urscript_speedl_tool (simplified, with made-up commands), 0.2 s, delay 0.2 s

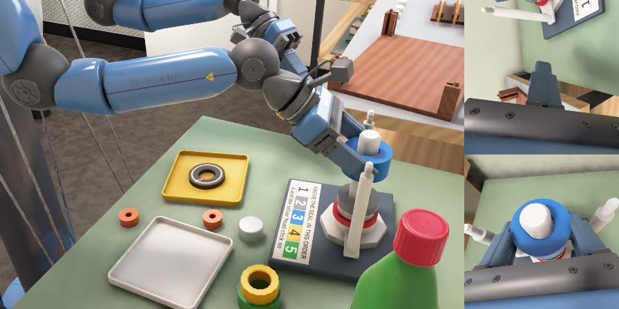R 201 408 563, 77 60 -20, -25 1 -97, 71. L 138 398 795, 54 56 -62, -37 83 42, 0. Base. Camera 1418, -1 58 81, 100 1 0

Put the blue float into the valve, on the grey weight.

right: speedl(in_tool([-0.067, 0.004, 0.051, 0.00, 0.00, 0.00]), a=5)
right: rq_move(76)
left: speedl(in_tool([0.000, 0.000, 0.000, 0.00, 0.00, 0.00]), a=5)
left: rq_move(255)
set_base([0.000, 0.000, 0.00])
